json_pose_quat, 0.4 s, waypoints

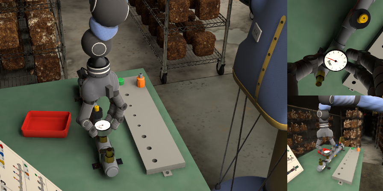R 706 139 93, 0 1 -100, -88 -48 0, 41, tips 0 -33 177, 15 31 178, -15 30 178. Camera 832 1075 862, -21 -79 -58, -97 25 1
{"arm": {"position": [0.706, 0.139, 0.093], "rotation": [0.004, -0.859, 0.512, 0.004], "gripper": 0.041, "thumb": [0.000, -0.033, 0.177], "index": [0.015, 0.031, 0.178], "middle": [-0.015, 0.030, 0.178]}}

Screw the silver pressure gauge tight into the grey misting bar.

{"arm": {"position": [0.707, 0.136, 0.092], "rotation": [0.006, -0.598, 0.802, 0.004], "gripper": 0.026, "thumb": [0.000, -0.019, 0.173], "index": [0.015, 0.021, 0.176], "middle": [-0.015, 0.021, 0.176]}}
